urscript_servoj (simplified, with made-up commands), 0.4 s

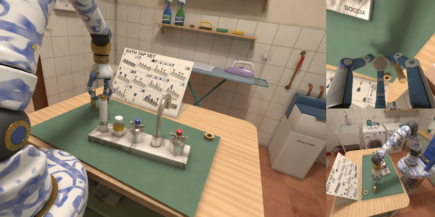R joints -20 30 1 96 -1 54 -61, 513 176 110, 1 0 -100, 12 99 0, 36, tips 0 -26 146, 23 13 146, -22 13 146. Torso joints 539. Base. Camera -48 -334 440, 84 33 -44, 42 -90 13
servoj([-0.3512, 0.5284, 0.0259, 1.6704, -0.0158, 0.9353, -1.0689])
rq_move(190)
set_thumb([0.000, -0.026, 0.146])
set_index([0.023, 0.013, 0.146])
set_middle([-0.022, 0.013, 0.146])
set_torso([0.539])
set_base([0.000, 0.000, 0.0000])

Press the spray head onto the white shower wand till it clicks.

servoj([-0.2781, 0.2265, 0.0216, 1.8604, -0.0096, 1.0582, -1.1561])
rq_move(217)
set_thumb([0.000, -0.007, 0.138])
set_index([-0.001, -0.001, 0.133])
set_middle([0.001, 0.000, 0.133])
